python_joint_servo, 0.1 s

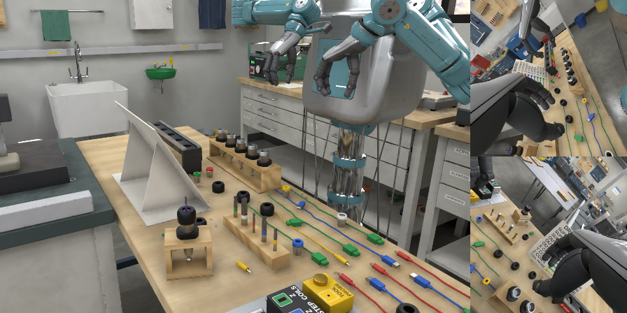R joints 94 5 -89 110 56 -96 97, 394 60 356, 0 0 -100, 100 9 0, 38, tips 15 20 124, 24 73 125, 6 73 125. L joints 35 51 -8 112 90 -98 -32, 394 286 356, 0 0 -100, -34 94 0, 38, tips 15 -20 124, 24 -74 126, 6 -73 126. Torso joints 484. Base. Camera 1091 963 521, -48 -81 -34, -86 51 0
right.servo_j([1.638, 0.091, -1.551, 1.915, 0.974, -1.681, 1.693])
right.gripper.move(0.038)
right.move_thumb(0.015, 0.020, 0.124)
right.move_index(0.024, 0.073, 0.125)
right.move_middle(0.006, 0.073, 0.125)
left.servo_j([0.609, 0.891, -0.140, 1.949, 1.572, -1.711, -0.559])
left.gripper.move(0.038)
left.move_thumb(0.015, -0.020, 0.124)
left.move_index(0.024, -0.074, 0.126)
left.move_middle(0.006, -0.073, 0.126)
torso.move(0.484)
base.move(0.000, 0.000, 0.000)

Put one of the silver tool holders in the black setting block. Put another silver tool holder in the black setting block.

right.move_index(0.024, 0.073, 0.126)
left.move_index(0.024, -0.073, 0.125)
base.move(0.003, -0.060, -0.005)
